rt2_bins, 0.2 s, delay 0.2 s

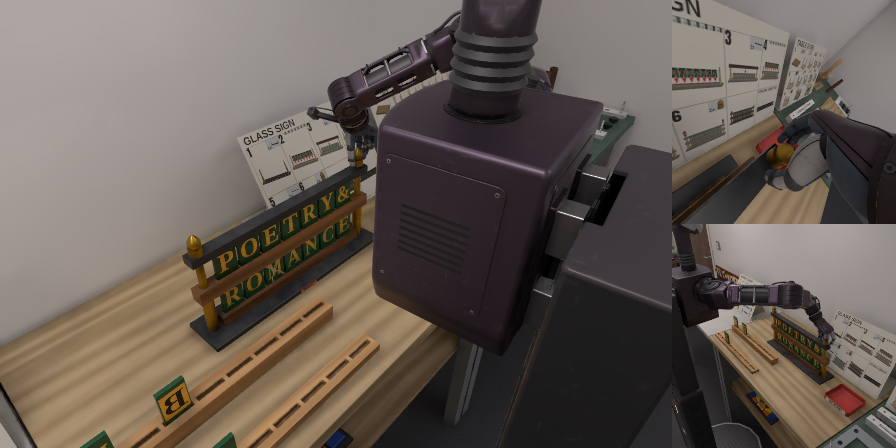R 466 -407 230, 0 2 -100, 21 -98 -2, 37, tips 13 14 104, 20 64 105, 5 64 105, -8 34 55, -18 33 50. Base. Camera -86 394 729, 50 -65 -58, -80 -60 -1

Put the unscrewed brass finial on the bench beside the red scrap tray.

0 127 127 128 128 128 128 138 128 128 128 128 128 128 128 128 128 128 128 128 128 128 128 128 128 128
